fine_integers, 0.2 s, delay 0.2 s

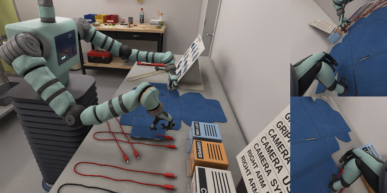R 582 -236 27, -15 -5 -99, 94 30 -15, 25, tips 13 12 91, 14 64 91, 5 36 62. L 633 140 26, 8 -21 -97, -41 88 -23, 25, tips 13 -13 91, 13 -64 91, 5 -36 62. Base. Camera 584 -822 532, -11 86 -50, 99 13 1
58188,-23599,2680,-17973,-24585,1931,2491,1290,1237,9085,1352,6353,9107,519,3624,6211,63306,13971,2555,-6585,30135,-3506,2495,1292,-1260,9086,1340,-6412,9114,533,-3619,6207,0,0,0

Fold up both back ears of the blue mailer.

58136,-23555,2712,-17964,-24567,1934,2499,1293,1305,9098,1324,6530,9131,518,3620,6188,63414,13938,2386,-6555,30056,-3520,2503,1311,-1240,9067,1329,-6575,9135,532,-3616,6184,1,-1,-2
